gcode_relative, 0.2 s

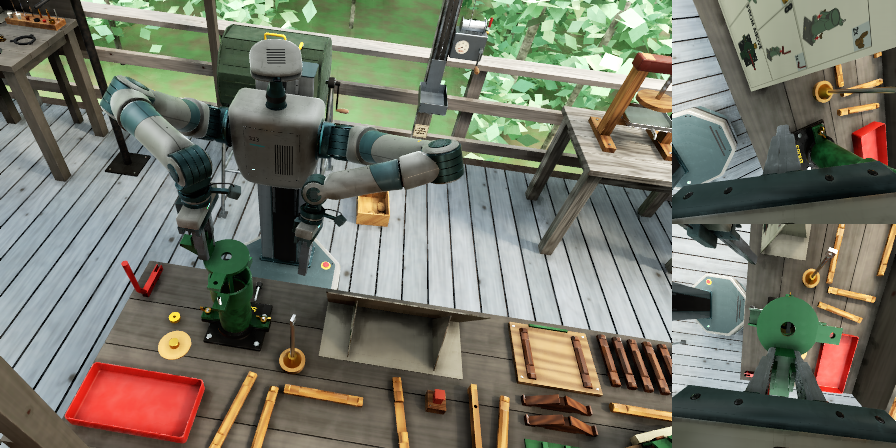R 638 -36 358, -1 -1 -100, 100 0 -1, 32. L 508 182 165, 34 -5 -94, 93 -14 34, 0. Base. Camera 1307 310 1206, -69 -4 -72, -14 99 8

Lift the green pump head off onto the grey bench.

T1 G91 G1 X-14.6 Y-18.7 Z10.1 A0.0 B0.0 C0.0 S21.9
T2 G91 G1 X0.2 Y0.3 Z-0.2
